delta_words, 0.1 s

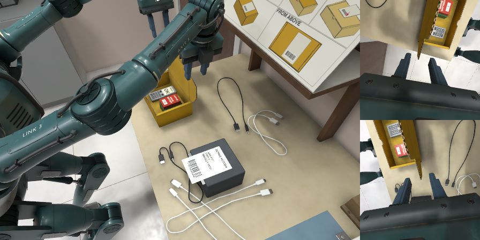R 13 415 539, -12 98 18, 91 4 42, 40. L -101 415 783, 6 98 -21, -91 -4 -42, 40. Base. Camera 624, -6 75 66, 100 8 0

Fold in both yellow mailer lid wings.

R left 4 down 22 away 4 tipaway 0 L right 1 down 22 near 5 cw 1 B500500500
